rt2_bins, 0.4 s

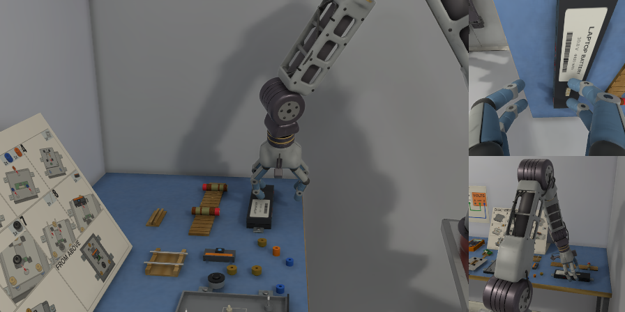R 771 -108 48, 6 -37 -93, 99 16 1, 67, tips 19 -42 146, 18 41 146, -18 41 146, -18 -42 146. Base. Camera 587 952 492, 25 -91 -32, -96 -27 0

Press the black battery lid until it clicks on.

0 128 126 113 128 128 128 116 128 128 128 128 128 128 128 128 128 128 128 128 128 128 128
